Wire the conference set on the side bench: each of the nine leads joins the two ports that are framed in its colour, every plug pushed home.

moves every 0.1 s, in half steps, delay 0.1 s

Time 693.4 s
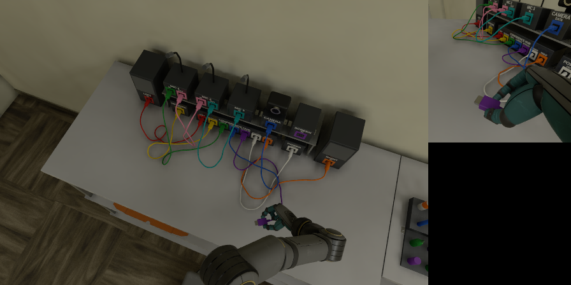C565 R542730299443582496492500600008t513524604i513551605m506538553e509650256

R531468505500546500500
R527472510500546500500
R524474512500548500500e456500481
R524474515500546500500e448508494
R520476513500538500500e450512500
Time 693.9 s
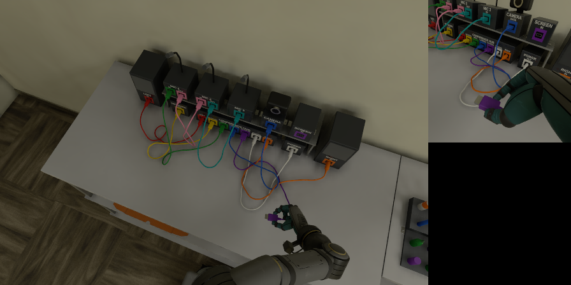C565 R548723301445582517529500596008t513524604i513551605m506538553e501648250

R516482511500530500500e461512501
R509490506
R505496504500508500500
hold
hold
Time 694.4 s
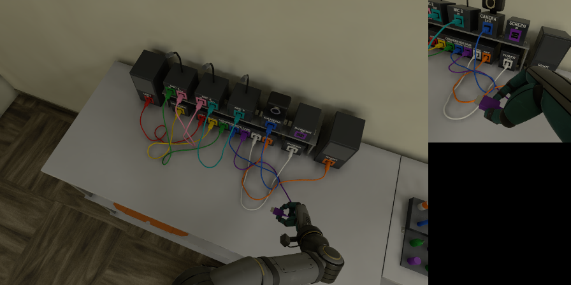C565 R551720303449582526545500589008t513524604i513551605m506538553e496650250

hold
hold
R500500500
R500502500
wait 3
R504496502500506500500
R506492505500512500500
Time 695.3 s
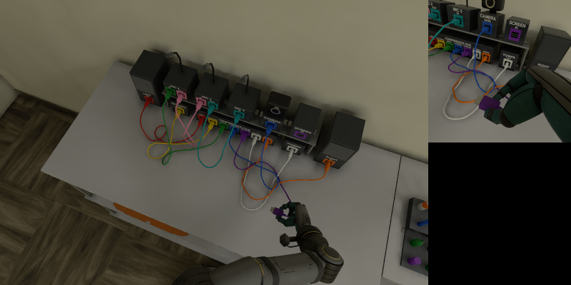C565 R550720303449582526545500589008t513524604i513551605m506538553e496650250

R512486509500524500500
R517480510500532500500
R520476513500540500500t502515495e446528508
R521474515500544500500e440534510
R520474520500546500500e439540508
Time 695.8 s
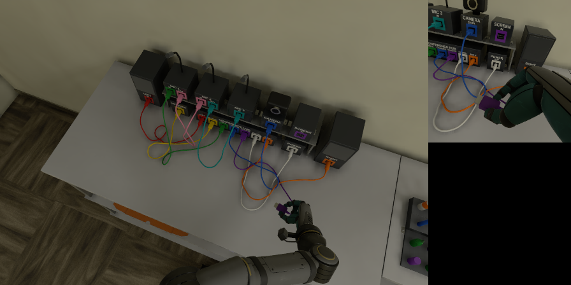C565 R554716306456582536563500577008t513524604i513551605m506538553e486655251

R518474524500546500500e441542504
R514474529500546500500e442546503
R509474533500546500500e445548503
R507474537500546500500e448550504
R506474538500546500500e454552509
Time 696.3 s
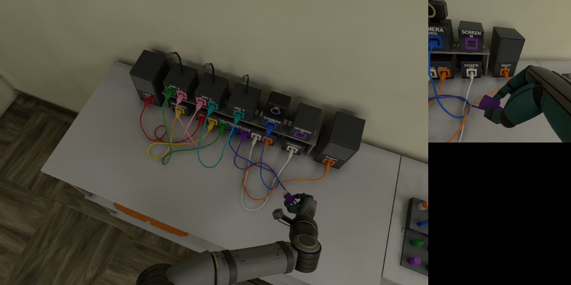C565 R557711312471582549587500550008t513524604i513551605m506538553e474665252

R505474541500546500500e460556513
R507474540500548500500e467558519
R507474540501548502500t502515495i503484494e475560526
R508474541501546502500t502518494i503481493e485550526
R507478547500546500500t502521492i504479491e496536525
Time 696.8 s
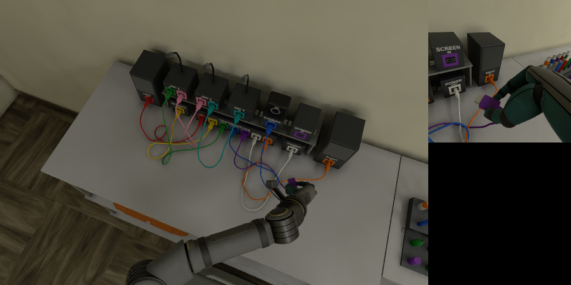C565 R559705321490583556599501516008t514524604i513551605m506538553e467677257

R510482554500546500500t503524491i505476489e507522527
R513486568502544499500t503527489i506473487e520518537
R517492580503544500500t503529487i506471485e534516549
R518498589503542500500e546520558
R521504589503540500500e555518561
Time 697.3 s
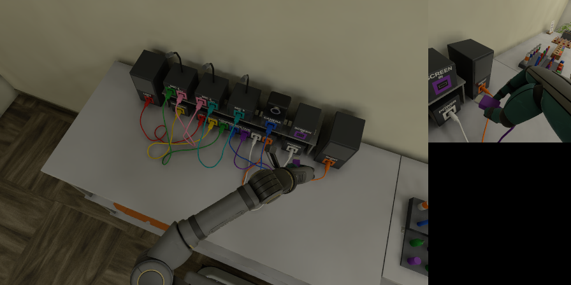C565 R562702336510583555598501482007t514525604i513551605m506538552e472682266

R519514576502534499500e554514552
R515524561502524499500e544510539
R511536542503514500500e529504523
R509542526e517500512
R507536512t502526489i505474487e506502505
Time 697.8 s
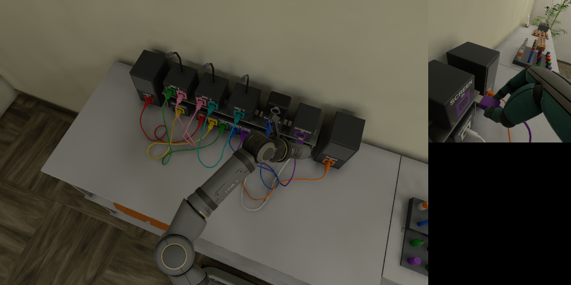C565 R565707350522582553592500462007t514525604i513551605m506538552e481684274

R503526508t501519493i504480492e502504503
R502514503t500513496i502486495
hold
R503500500500500500500
hold
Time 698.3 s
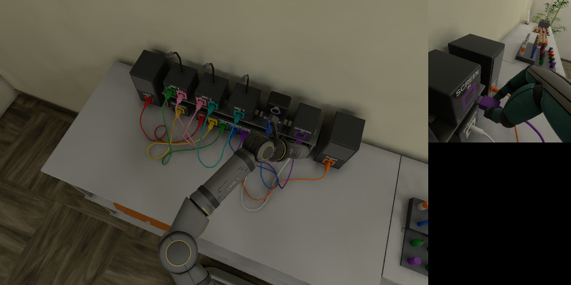C565 R566711352521582553592501461008t514524604i513551606m506538552e482685274

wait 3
R502498499
hold
hold
R502498506497506500500t500513496i502487495
R503498510494512499500t500512497i502488496e519508516
R504500512494510499500e521502515
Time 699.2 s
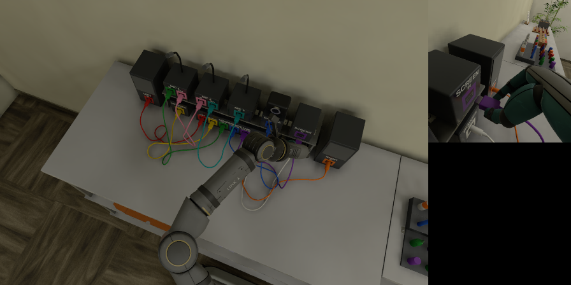C565 R566711352523582552592500460008t513524604i513551605m506538552e483685276

R504500509t501511497i502489496e516494508
R506500508e511496504
R506498508t501511497e511496504
R506498508
hold
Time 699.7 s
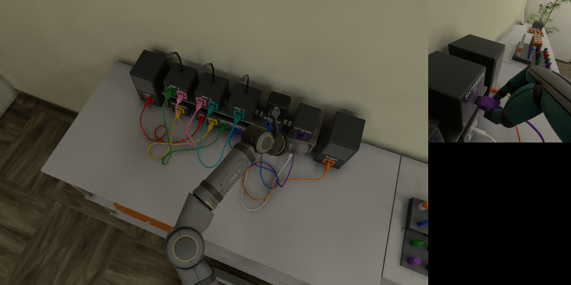C565 R567711354525583549590499457008t513524604i513551605m506538552e486685277

R502500503
Rt502514496i502486495
Rt502516495i502484494
Rt503518494i503482493
Rt503520493i504480492
R502502503t503522492i504478491
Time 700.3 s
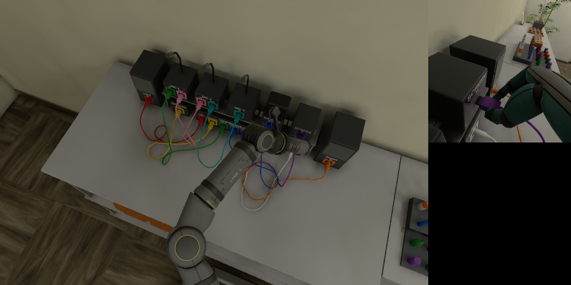C565 R567711355525583549590499457008t512524604i513551605m506538552e486685277

R504502505
R505502506
hold
hold
hold
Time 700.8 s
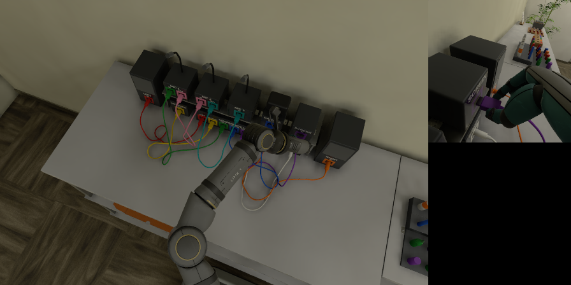C565 R567711355525583549590499456007t511525604i514552606m506538552e487685278

R502502503502504503500t506524491i504475488
R500502503506510505500t506524490
R501502504505512504500
R503502508502510503500t506525490
R504502512501508502500
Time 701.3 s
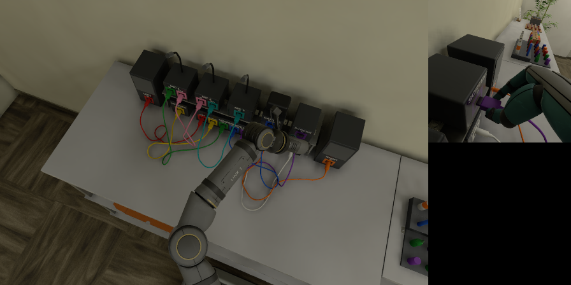C565 R567711355526583550588502452007t512525604i513551605m506538552e488685278

R504502512500508500500
R505502514500506500500
R506502515500504500500
hold
R506504511500502500500
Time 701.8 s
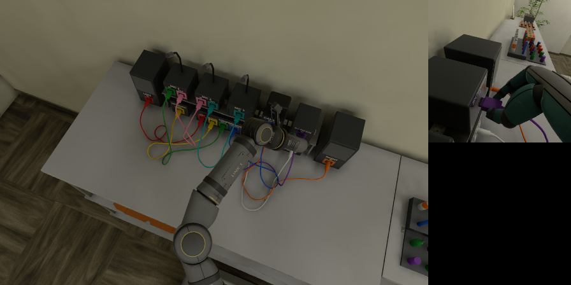C565 R567710356528583548585502447007t510525604i513551605m506538552e490686280

hold
R506506511
Rt509524490
R504504509503498500500t510526489i506473487
R504504505510494497500t510527488i506472486e482490489
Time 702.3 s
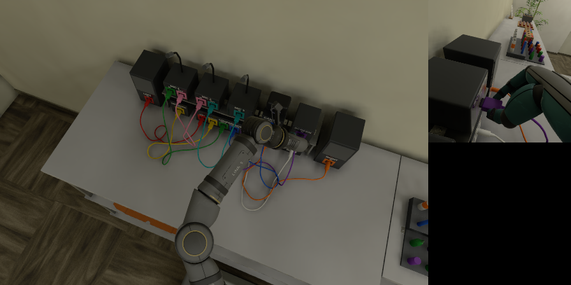C565 R567710356528583548584502446006t510526604i513551605m506538552e491687280

R504502499516494495500t510528488
R504504499520500503500i506472485e481480484
R505502504514508512500
R505502506510508513500
R506502508505506506500
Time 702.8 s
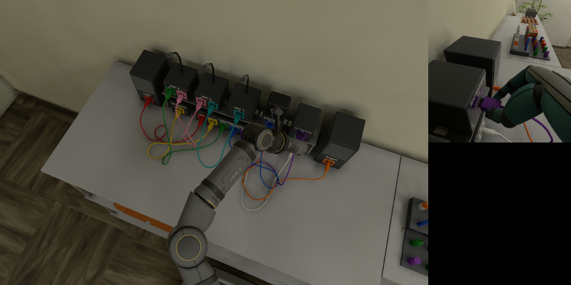C565 R567710356526578556584510447007t511525604i513551605m506538552e488683278

R504502509498498494500
R504502509494494485500
R504502509491490477500
R504504509491488477500e483516497
R506504511493490483500e493504498
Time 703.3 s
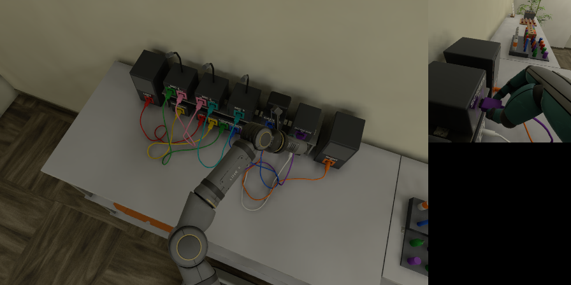C565 R567710356531578554586502449007t511525604i513551605m506538552e486686277

R507504510497496492500e502496499
R508502511504504505500t509529487i506473487
R510502513508508514500
R510502513508506514500
R508504514t504528488i506471485
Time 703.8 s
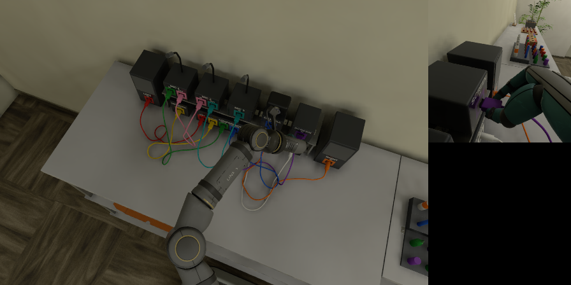C565 R567710356531578554586502448007t512525604i513551605m506538552e487683277

hold
R507506512
hold
hold
R504504505
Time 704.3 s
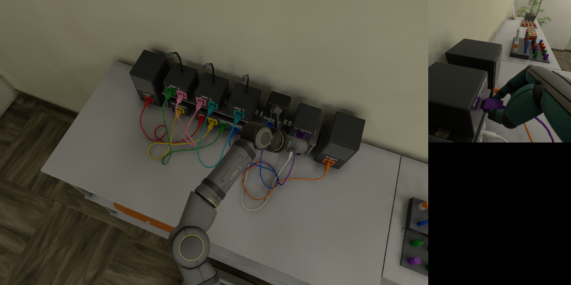C565 R567710356530578555585504448006t508526603i513551605m506538552e488683278

R503502500t507521492i504477490
R502500499t502507498i501492497
R503500500t499500500i500501500
Rt499499500i499501500
Rt500498500i500501500
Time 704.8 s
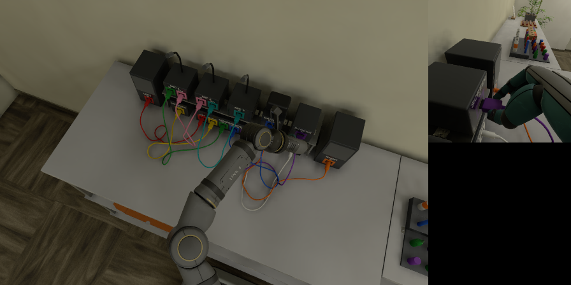C565 R567710356530578555585504448009t508524604i513553606m506538552e487683277

Rt500498500i500502500
Rt501495500i500505500m500500501
Rt503496501m500500502
Rt504498501m500498506
Rm499499507
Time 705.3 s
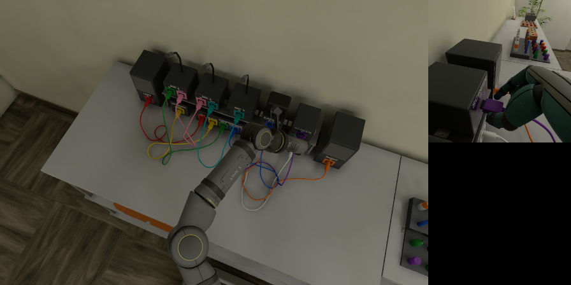C565 R567710356530578555585504448016t509519604i513558606m506538554e487683277

Rt502501500m499499506
Rm500500502
Rt501500500m500500502
Rt501500500m500500502
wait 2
R500500493497494500500
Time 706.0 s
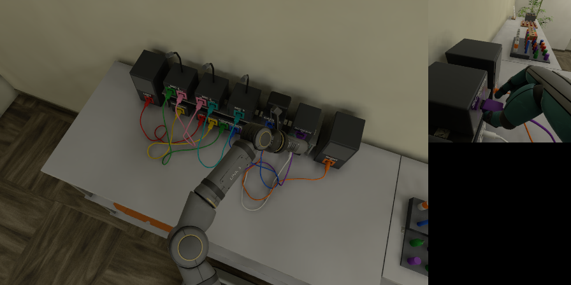C565 R567710356530578555585504448015t512520604i513559606m505536562e487683277

R496502488493490500500
R495504484491486502500
R494504482491484502500
R494504482493482500500
R494502485493484500500
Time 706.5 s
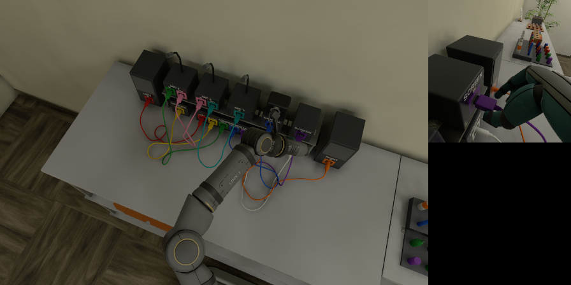C565 R566711353524581553590502457015t513520604i513559606m505536562e484679274

R497502490494488499500
hold
hold
Rt500503500i500496500
Rt500505500i500493500
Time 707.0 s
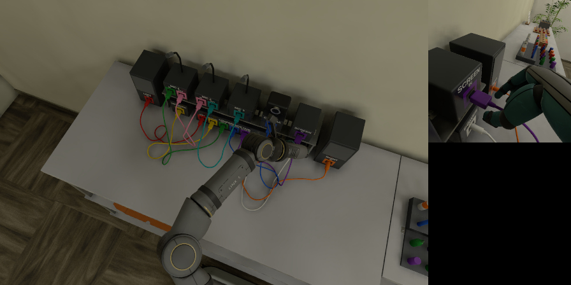C565 R565712352521582553593500462014t513520604i513558606m505536562e483678272

Rt500505500
Rt500504500i500493500
Rt500504500i501493500
Rt500504500i501493500
Rt500504500i501493499
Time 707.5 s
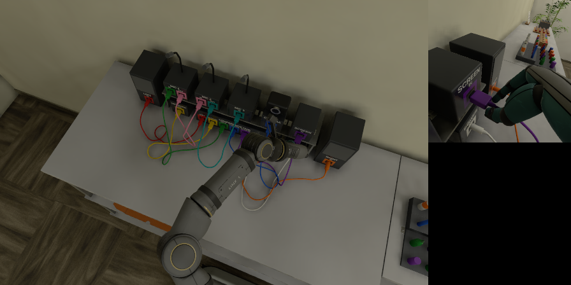C565 R565712352521582553592500462003t513527605i513549606m505536562e483678272

Rt500501500i500496499
Rt500506498i501492497
Rt501510497i502489496m500500498
Rt501510497i502489496m500500497
hold
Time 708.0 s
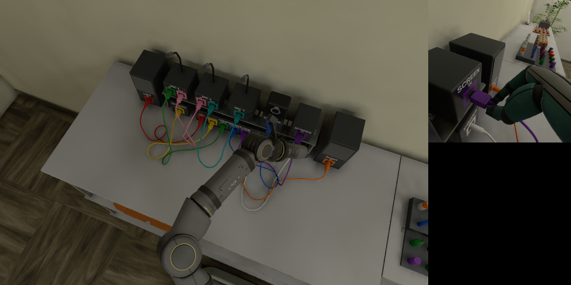C565 R565712352521582553592500462000t513530604i514543605m505536560e483678272

Rm500500497
Rm500500497
hold
Rm500500497
hold
R504498499t501510497i502490496m500500498
R509498498t501511496i502489495m500501498
R508500501t501513496i502487495
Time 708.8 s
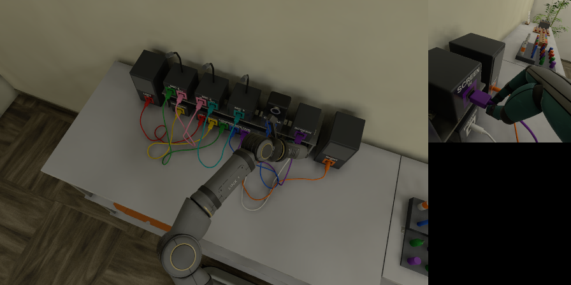C565 R565712351521582553592500462000t513530604i514543605m505537555e483678272

R508502507
R506502511t501512496m500501499
R505502516t501512496
R504502519
R504502522
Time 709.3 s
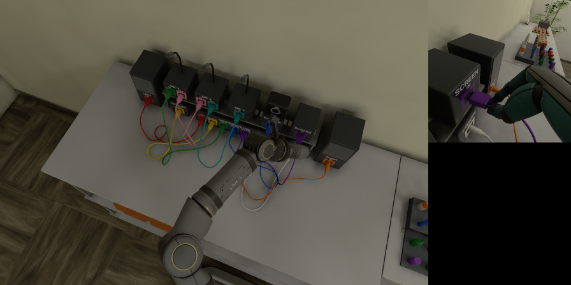C565 R566711351522583552592500461000t512532604i515542605m505538553e484678273

R503504525
R503504528
hold
Ri502486494
R503498518
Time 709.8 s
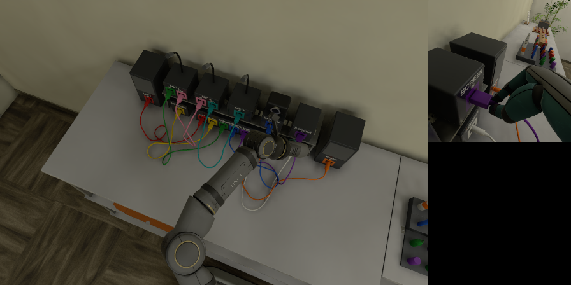C565 R566712353522583552592500461000t510533603i515542605m505538553e485679274

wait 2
R504498519
R504498522
R505500524
R505500526
hold
R505500524
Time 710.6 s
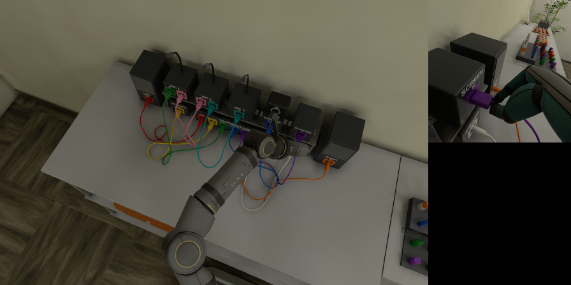C565 R566712353522583552592500461000t509533603i514542605m505538553e486679275

R505498516503498500500t504506498i501492497m500499502
R504498509t504498500i500503499m500498506
R503496500t504493501i499511500m500499506
R501496494t504493501i499512500m500499507
R504494492t503493501i499512500m500500504
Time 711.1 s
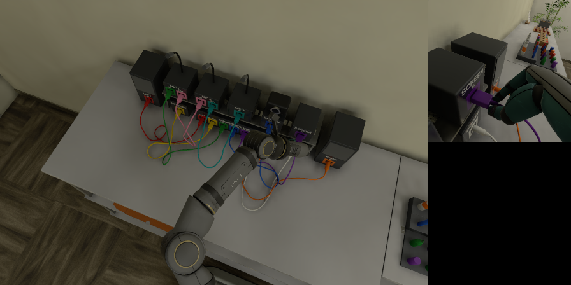C565 R566712353521582553592501462001t512528604i514548604m505537559e485678273

R504496492t502494501i499510501
R501498494i499503501m500500501
R499498496t500495500i500503500m500500501
R501494494i500502500
R498488491t499499500i500501500
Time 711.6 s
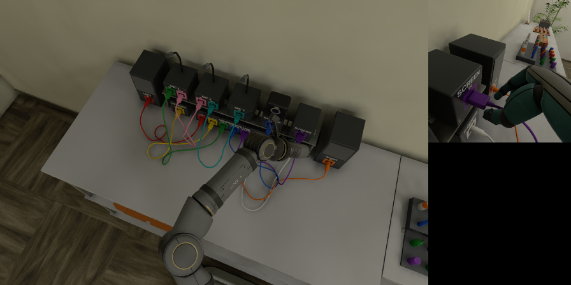C565 R566711352521582553592501462013t513521605i513557605m505536562e484677272

R495478484t500496500i500505500
R491468472t500497500i500504500
R484460455t500497500
R478456439
R477462442
